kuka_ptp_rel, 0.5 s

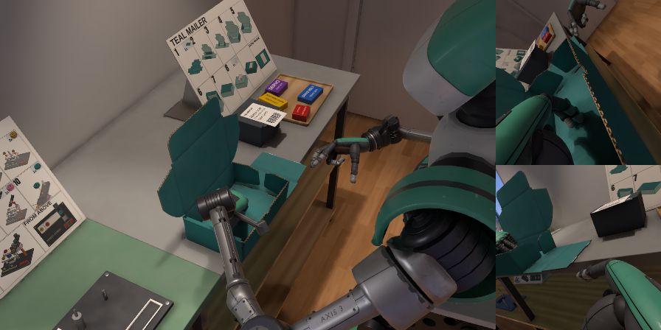R joints -15 32 20 86 120 -67 -38, 369 -316 717, 4 90 -44, 98 5 19, 96, tips 15 -12 123, 24 103 125, 7 106 126, -10 40 66, -21 39 60. L joints 52 36 -57 98 70 -56 -48, 508 33 759, 25 -2 -97, -4 100 -3, 62, tips 15 -8 124, 24 -85 126, 6 -85 125, -10 -41 66, -21 -39 60. Torso joints 203. Base. Camera 84 734 1635, 36 -68 -64, -89 -46 -1

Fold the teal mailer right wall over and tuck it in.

R: PTP_REL {A1 8.13, A2 -7.04, A3 -5.91, A4 -12.19, A5 4.70, A6 -6.62, A7 -1.90}
L: GRIP(47.1)
L: SET_thumb({thumb_x 0.2, thumb_y -0.7, thumb_z 1.0})
